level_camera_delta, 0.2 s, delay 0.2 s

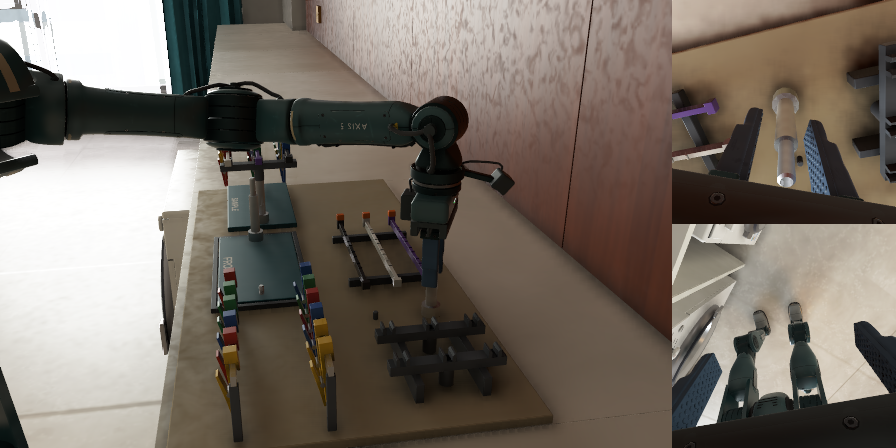R -362 223 325, 0 100 0, -58 0 -82, 110. L 128 402 820, 0 100 0, -29 0 -96, 36. Base. Camera 481, -1 37 93, 100 2 0

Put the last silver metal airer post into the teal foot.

L500502500500500500464 B500500500
